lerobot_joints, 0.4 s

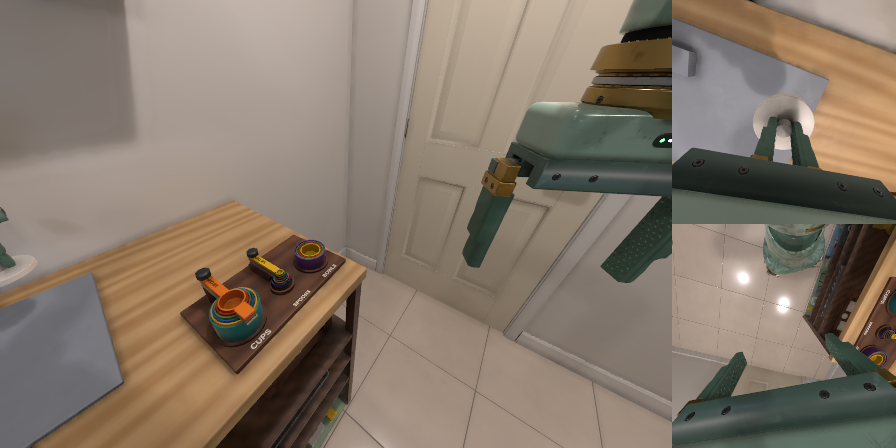R joints 145 39 -90 112 -95 127 -148, 383 -150 278, 0 0 -100, 0 100 0, 110. L joints 125 89 -91 75 -149 140 -5, 397 652 138, 1 1 -100, 90 -44 1, 20. Torso joints 222. Base. Camera 206 14 414, 82 13 -55, 15 -99 0
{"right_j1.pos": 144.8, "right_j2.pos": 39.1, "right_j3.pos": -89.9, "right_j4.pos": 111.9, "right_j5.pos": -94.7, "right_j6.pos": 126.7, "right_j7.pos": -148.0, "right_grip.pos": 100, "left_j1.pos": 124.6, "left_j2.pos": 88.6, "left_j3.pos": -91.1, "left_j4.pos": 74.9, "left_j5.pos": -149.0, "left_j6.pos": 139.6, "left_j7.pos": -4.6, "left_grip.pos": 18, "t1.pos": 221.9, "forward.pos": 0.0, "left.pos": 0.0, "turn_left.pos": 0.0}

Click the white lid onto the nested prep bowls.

{"right_j1.pos": 144.8, "right_j2.pos": 39.2, "right_j3.pos": -89.9, "right_j4.pos": 111.9, "right_j5.pos": -94.7, "right_j6.pos": 126.7, "right_j7.pos": -148.0, "right_grip.pos": 100, "left_j1.pos": 119.3, "left_j2.pos": 83.5, "left_j3.pos": -88.1, "left_j4.pos": 90.8, "left_j5.pos": -139.9, "left_j6.pos": 137.2, "left_j7.pos": 19.4, "left_grip.pos": 0, "t1.pos": 221.8, "forward.pos": 0.0, "left.pos": -0.1, "turn_left.pos": 0.0}
